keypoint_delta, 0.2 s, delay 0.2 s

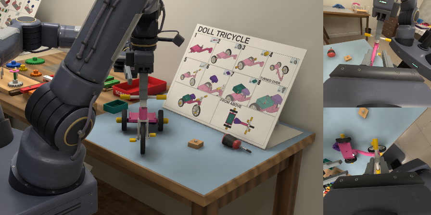R -34 448 1267, 0 100 0, 5 0 -100, 17. L -55 450 1382, 17 26 -95, -98 -8 -20, 30. Base. Camera 618, 1 36 93, 100 -3 0

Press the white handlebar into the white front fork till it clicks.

R500504500500500492500500509
